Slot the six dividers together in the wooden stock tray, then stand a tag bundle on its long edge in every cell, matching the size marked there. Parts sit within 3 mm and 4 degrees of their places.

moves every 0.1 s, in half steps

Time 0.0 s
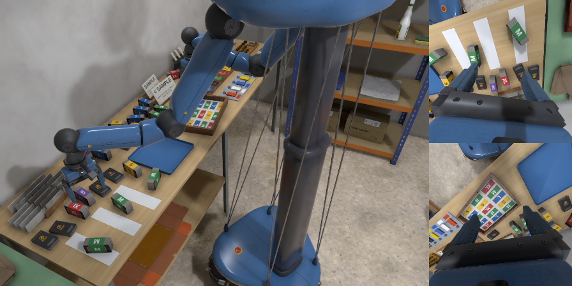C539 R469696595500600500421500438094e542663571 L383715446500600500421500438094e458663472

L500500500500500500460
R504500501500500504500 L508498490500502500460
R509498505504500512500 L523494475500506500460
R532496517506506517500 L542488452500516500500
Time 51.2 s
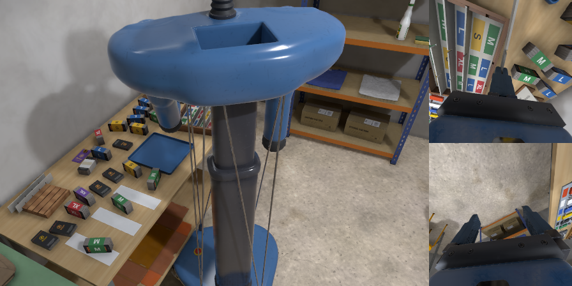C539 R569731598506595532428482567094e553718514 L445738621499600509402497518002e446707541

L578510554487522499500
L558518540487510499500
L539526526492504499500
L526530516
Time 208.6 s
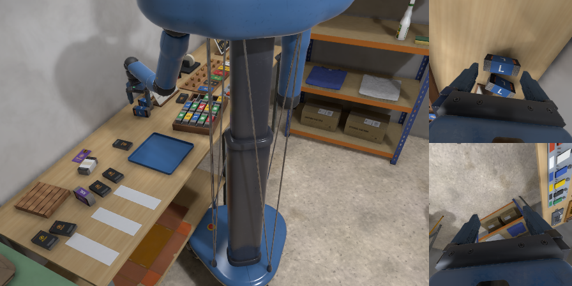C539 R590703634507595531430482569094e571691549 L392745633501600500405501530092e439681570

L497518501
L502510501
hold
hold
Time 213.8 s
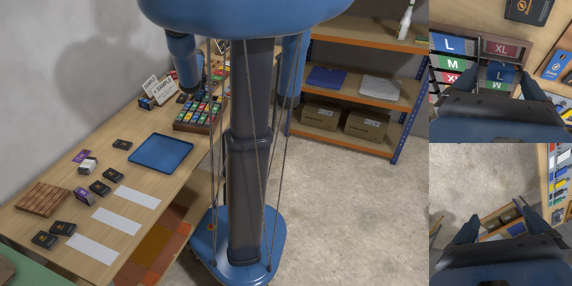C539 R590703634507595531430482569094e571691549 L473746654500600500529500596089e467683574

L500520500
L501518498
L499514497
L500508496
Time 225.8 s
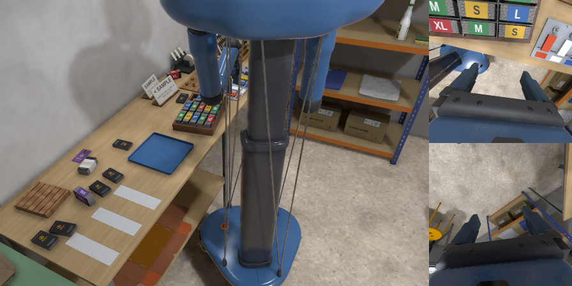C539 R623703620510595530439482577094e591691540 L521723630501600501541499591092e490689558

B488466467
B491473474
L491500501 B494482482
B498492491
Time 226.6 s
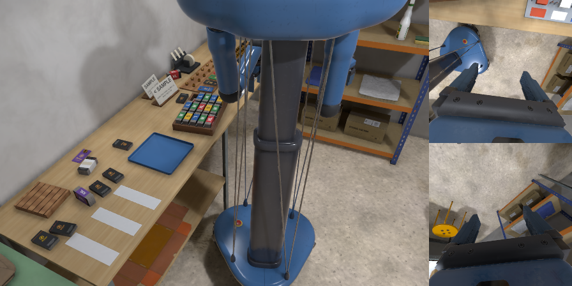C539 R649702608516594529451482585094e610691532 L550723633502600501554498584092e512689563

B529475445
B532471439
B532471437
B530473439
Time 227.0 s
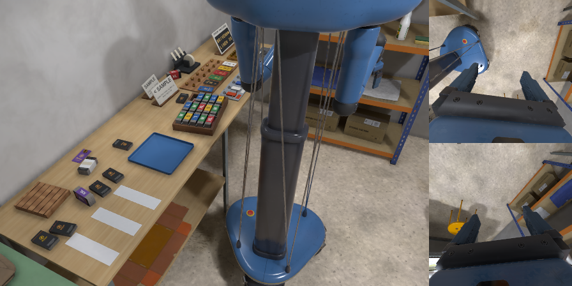C539 R681704601520595525468482593094e625691534 L588724644501600501569499573092e535688582

B527477446
B522482455
B516487467
B509492481
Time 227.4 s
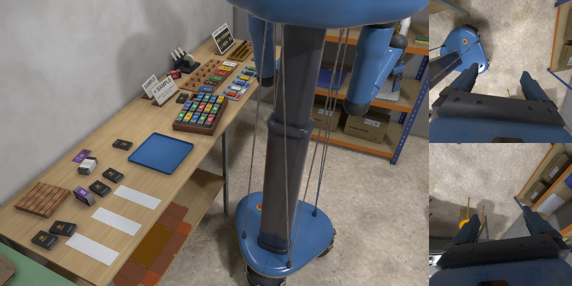C539 R699704593523595523479482596094e636691533 L612724646501600501577499563092e554688593

B504499493
B506505494
B514510486
B523513478
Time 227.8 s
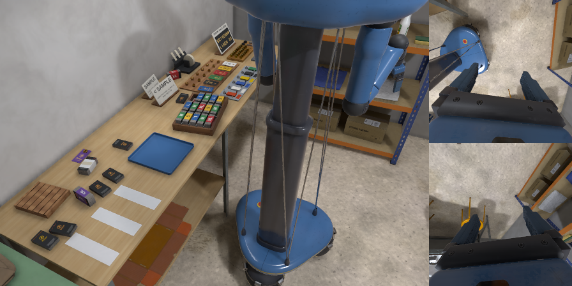C539 R699703592524595522483482597094e636691534 L614723649502600501579498561092e556689598

B529516472
B532518468
B533519467
B532519468
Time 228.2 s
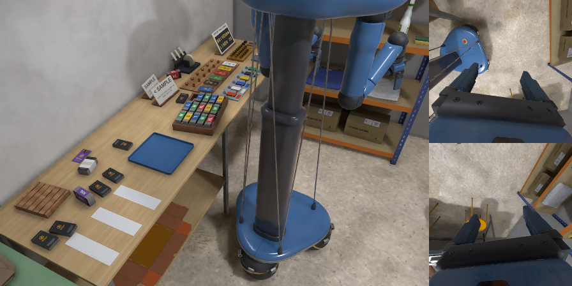C539 R704704598525595519492482598094e635691545 L625724663501600500585499553092e561689615

B528517471
B522513477
B515509484
B507505492
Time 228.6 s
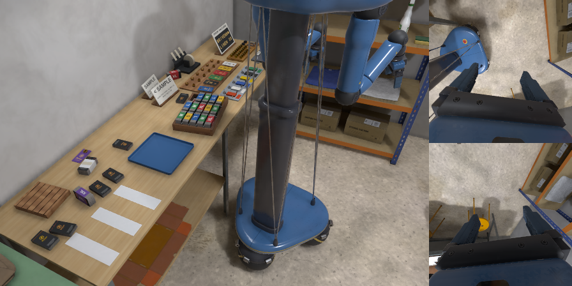C539 R706703601527595518498482598094e634691553 L631724670501600500588499548092e566688629

hold
hold
hold
hold
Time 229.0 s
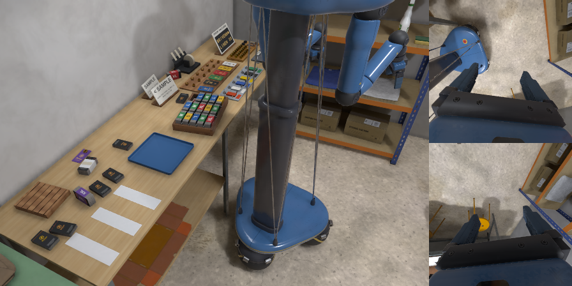C539 R706703599527595518498482598094e634691553 L631723669501600501588498547092e566688629

hold
hold
hold
hold
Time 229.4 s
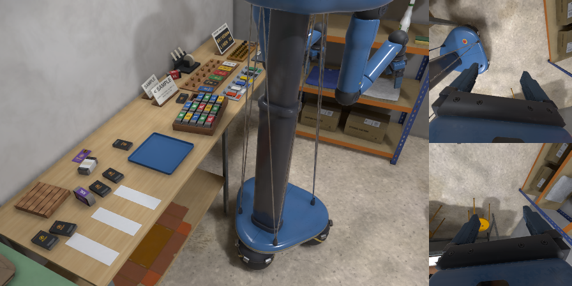C539 R706703600527595518498482598094e634691553 L631724670501600500588499547092e566689629

hold
R499500497 L499500497
R500508500e500510500 L500508500e500510500
R499524502e500524500 L499524502e500524500
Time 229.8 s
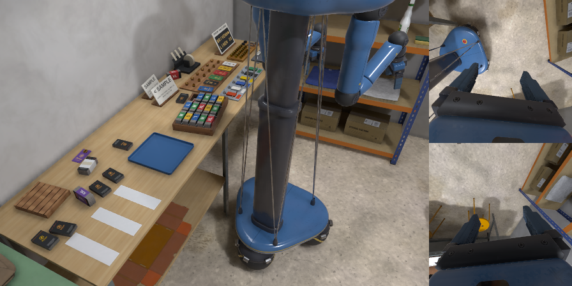C539 R706705600527595518498482598094e634691553 L631725670501600501588498547092e566689629

R499538502e500536500 L499538502e500536500
R500548500e496540499 L500548500e498542499
R501550498e495542496 L501550498e498542499
R501544498e496540499 L501544498e498542499
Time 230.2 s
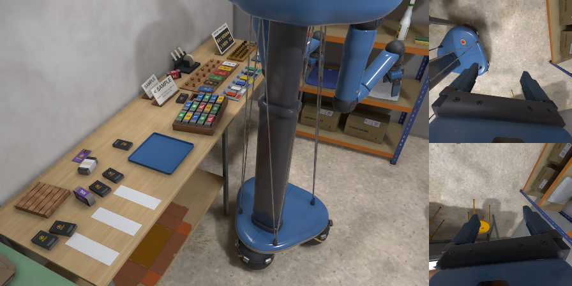C539 R706715600527595518498482598094e633700553 L631736670501600500588499547092e565698629

R500540500e500540500 L500538500e500540500
R500538500e502540501 L500536500e500540500
R500536500e502540501 L500538500e500540500
R500538500e500540500 L500540500e500540500
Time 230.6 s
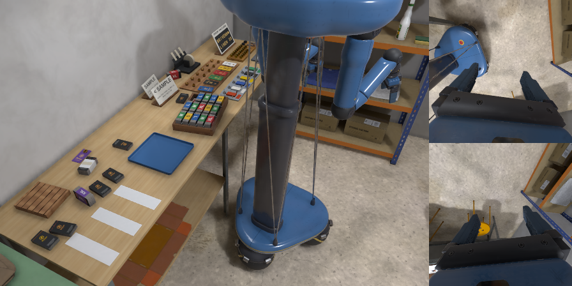C539 R706724600527595518498482598094e633709553 L631744670501600501588499547092e565707629

R498540499e500540500 L500540500e500540500
R498534499e502540501 L500534500e502540501
R500522500e507538505 L500522500e504536501
hold
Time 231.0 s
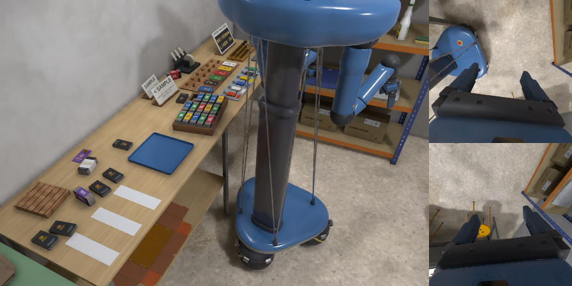C539 R706731600527595518498482598094e634718553 L631751670501600501588498547092e566715629

hold
hold
R498502499
hold
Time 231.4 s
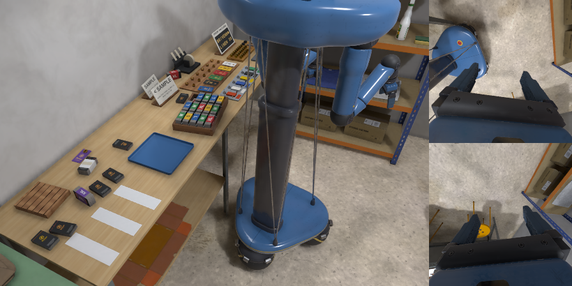C539 R706730600527595518498482598094e634718553 L631751670501600501588498547092e566716629

L496500500500500500495
L480500507501498498500
L460498515501492496500
L434498521502484494500
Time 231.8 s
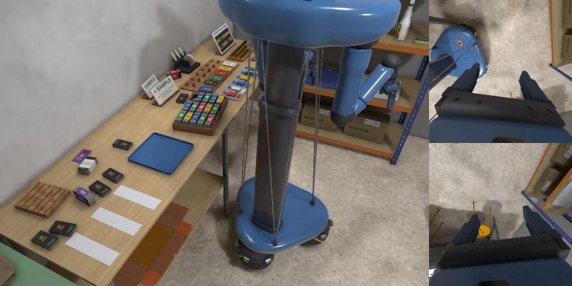C539 R706731600527595518498482598094e634718553 L625750672504600501586496551087e562717628

L409496529502476494506
L389496536500466494500
L377496540500456496500
L373494541500450496500
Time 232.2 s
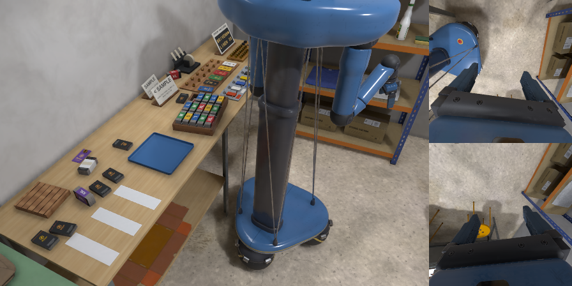C539 R706731600527595518498482598094e634718553 L600749680508600503568493573094e550718621

L371494540500446496500
L370496542498440495500
L370496542498436495500
L370494542498432495500
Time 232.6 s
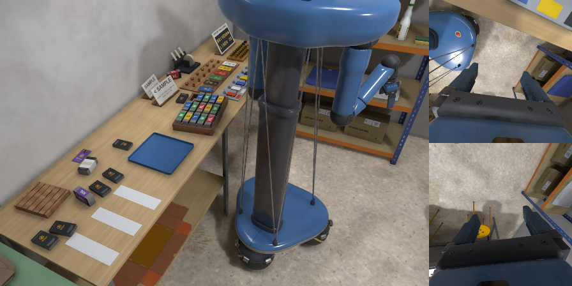C539 R706731600527595518498482598094e634718553 L575748689511599505533491594094e547718614

L372494543498430495500
L369494544498428493500
L369494546498426493500
L369494546500424494500
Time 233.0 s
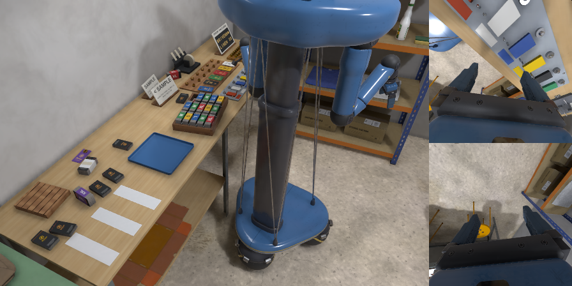C539 R706731600527595518498482598094e634718553 L544747699514598511472493596094e549718618

L369494546501424492500
L367494545499424491500
L367494545498424493500
L367494545500426494500
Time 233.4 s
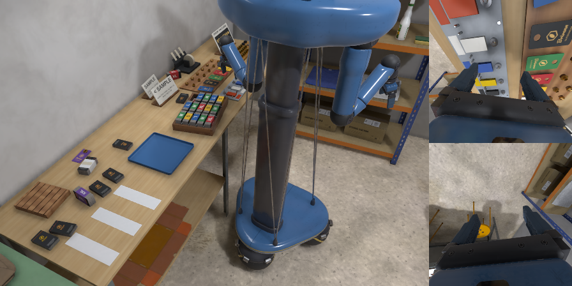C539 R706731600527595518498482598094e634718553 L515746709512598518424497565094e543717631

L367494545502426494500
L364494546504428495500
L364492546505430498500
L365492544504434500500
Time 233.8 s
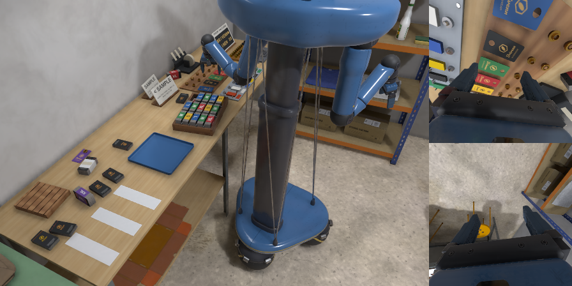C539 R706731600527595518498482598094e634718553 L485745719504597525401500517094e531713642

L365492544506436500500
L364492546506440500500
L365492544506446502500
L365490544505452504500
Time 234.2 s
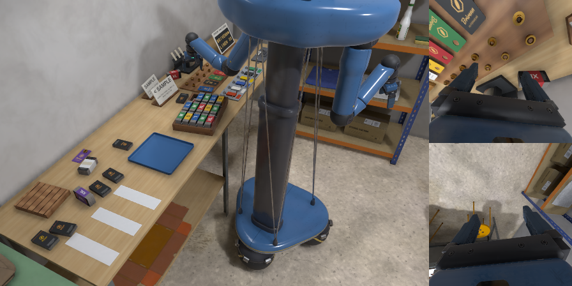C539 R706731600527595518498482598094e634718553 L456743729493596529403500474094e516705654

L370492542505458504500
L386492535506466502500
L407492530504476501500
L431496523501488503500
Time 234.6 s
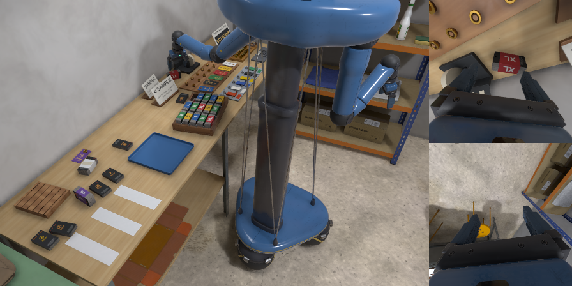C539 R706731600527595518498482598094e634718553 L433742736486595529411500454094e501690664

L453504516
L472512511
L486514508
L494514504
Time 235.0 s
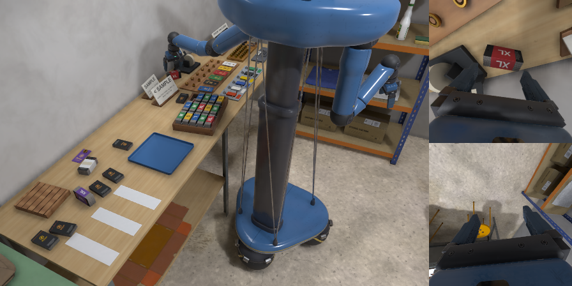C539 R706731600527595518498482598094e634718553 L428745738485595528412500453094e495683667

L497510501
L500506500
hold
hold
L501502496
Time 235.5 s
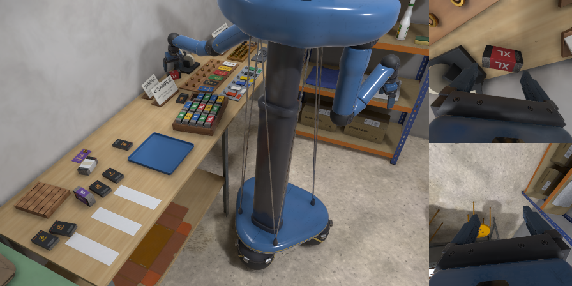C539 R706731600527595518498482598094e634718553 L427746738485595529412500453094e495682668

L502506494
L502508494
L501510496
L501516496
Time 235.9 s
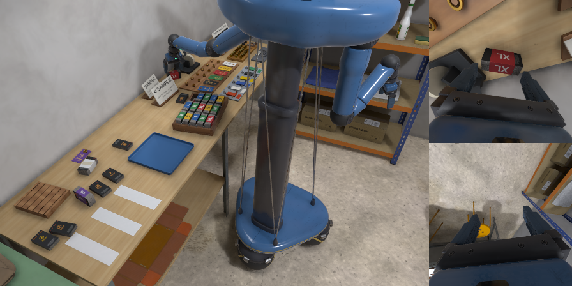C539 R706731600527595518498482598094e634718553 L428748737485595528412500453094e495683667

L501522498
L501520498
L500512500
L500506500
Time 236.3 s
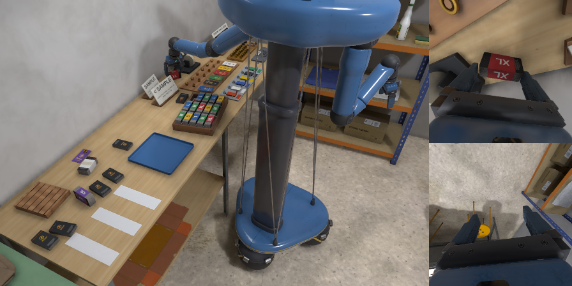C539 R706731600527595518498482598094e634718553 L428753736485595528412500453094e495683667

hold
hold
L500500500500500500487
hold
hold
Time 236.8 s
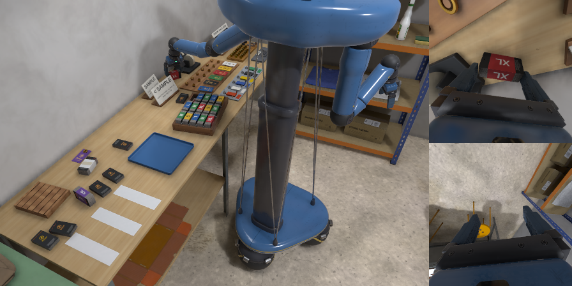C539 R706731600527595518498482598094e634718553 L428753737485595529412500453092e495682667

hold
hold
hold
L501498498
hold
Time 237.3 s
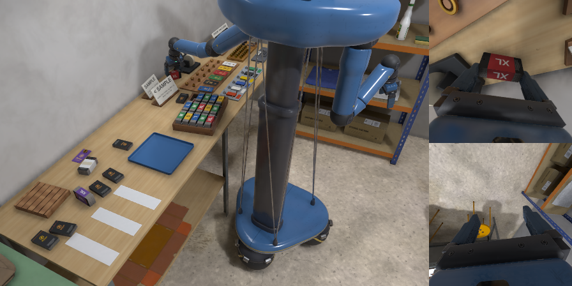C539 R706731600527595518498482598094e634718553 L428753736485595528412500453089e495683667

hold
L500480500
L501460498
L504444489
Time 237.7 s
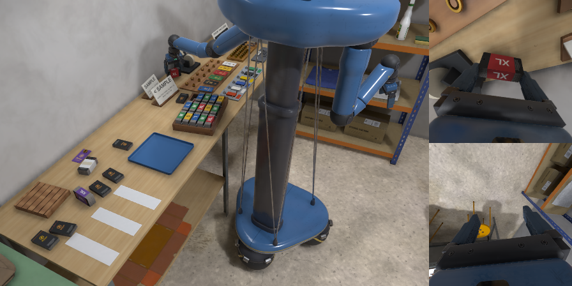C539 R706731600527595518498482598094e634718553 L428747736484595529412500453089e496684666

L511434476500498500500
L520426459500494500500
L526422444500488500500
L531426432500484500500
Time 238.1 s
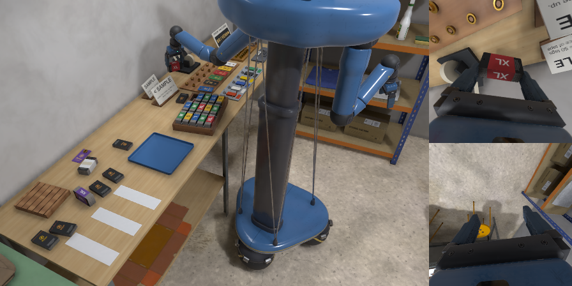C539 R706731600527595518498482598094e634718553 L433731726482594528415499448089e501693660

L533434425501480498500
L538456414499472497500
L543480401498466499500
L549496386500458500500
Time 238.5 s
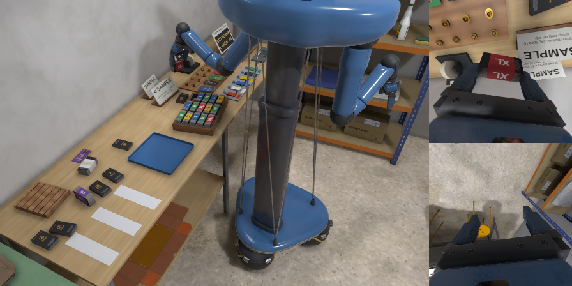C539 R706731600527595518498482598094e634718553 L441723706476594523429500430089e509703650

L556502374501452498500
L560508369499450497500
L557514370498452499500
L554518377498460499500
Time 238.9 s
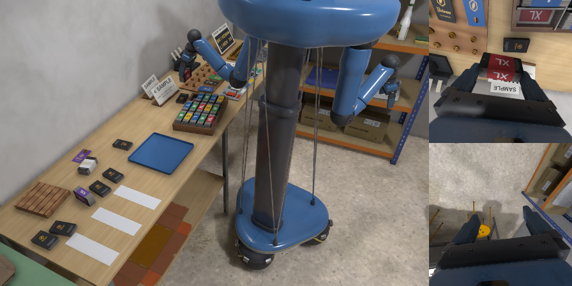C539 R706731600527595518498482598094e634718553 L454725678470594514458500409089e524713635

L550520388498468499500
L543526407500480500500
L535532426500490500500
L522536449
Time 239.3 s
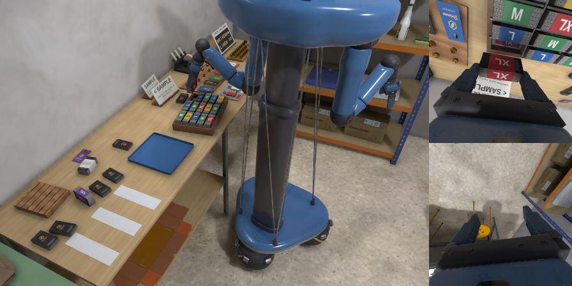C539 R706731600527595518498482598094e634718553 L462731659469594510470500405089e540718623

L513536471498498499500
L505530487
L501518496
L500508500
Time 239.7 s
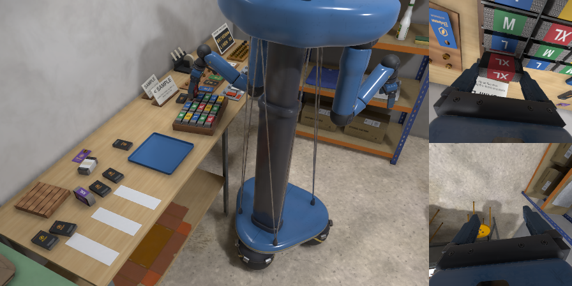C539 R706731600527595518498482598094e634718553 L463736656469595509470500404089e545718620

hold
hold
hold
L500508500
L502518501
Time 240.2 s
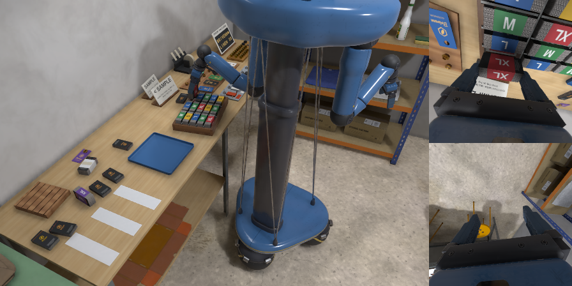C539 R706731600527595518498482598094e634718553 L463736656469595509470500404089e546718620

L502528501
L500534500
L500528500
L502522501
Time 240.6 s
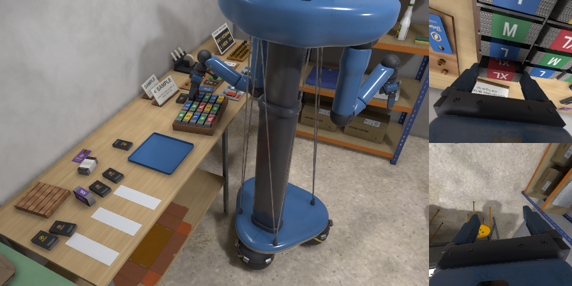C539 R706731600527595518498482598094e634718553 L463744656469595509471500404089e548718619

L502520501
L500520500
L500518500
L500514500
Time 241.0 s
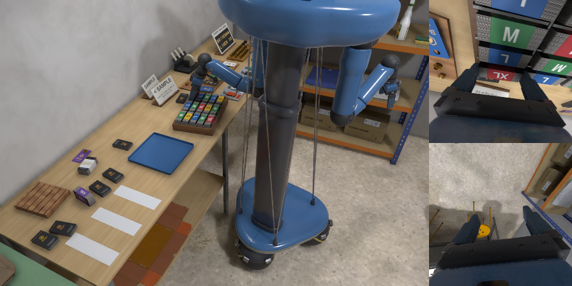C539 R706731600527595518498482598094e634718553 L463748656469595509471500404089e550718618

L501508498
L499504497
hold
hold
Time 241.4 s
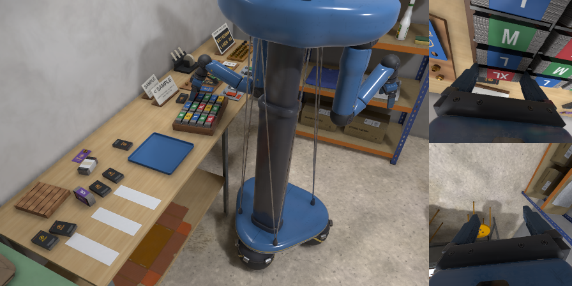C539 R706731600527595518498482598094e634718553 L463750656469595509471500404089e550718618

hold
L500500500500500500510
L500500500500500500503
L500494500
L500488500
L500476500
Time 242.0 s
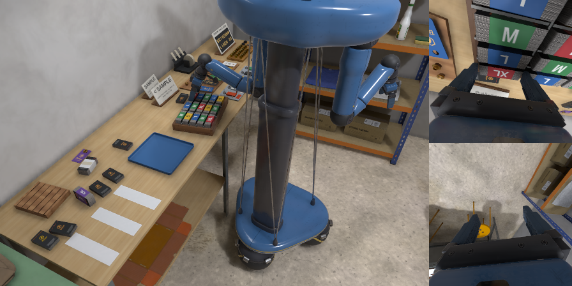C539 R706731600527595518498482598094e634718553 L463748656469595509471500404092e550718618

L500464500
L500444500501500503500
L497422501503500508500
L497412503506500513500
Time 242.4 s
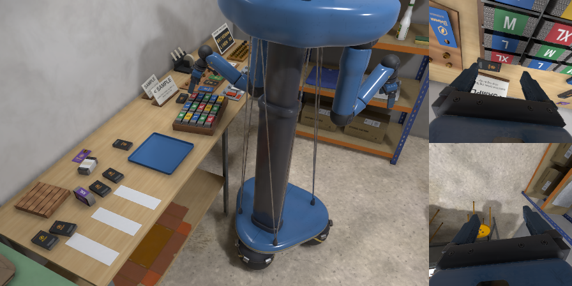C539 R706731600527595518498482598094e634718553 L463736656466593510471500404092e547718619

L497414503507500516500
L496428500506500513500
L497444501505500510500
L497462501
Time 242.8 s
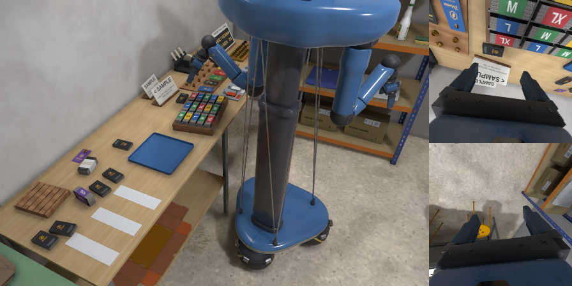C539 R706731600527595518498482598094e634718553 L463719657456589515470501404092e544718621

L497476501501500503500
L500488500
hold
hold
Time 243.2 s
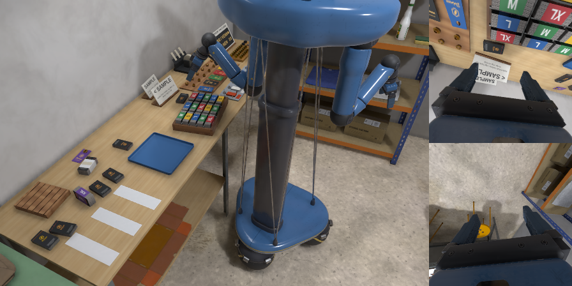C539 R706731600527595518498482598094e634718553 L463717657456588515470501404092e542718622

hold
hold
hold
hold
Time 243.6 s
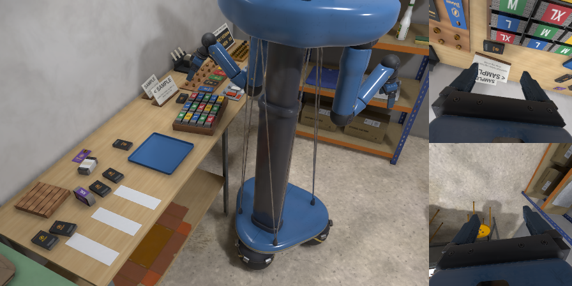C539 R706731600527595518498482598094e634718553 L463717657456588515470501404092e542718622

hold
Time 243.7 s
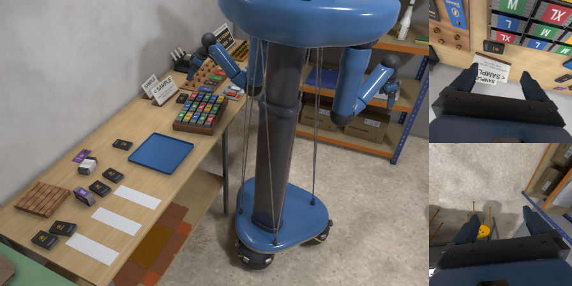C539 R706731600527595518498482598094e634718553 L463717657456588515470501404092e542718622

L500500500
done
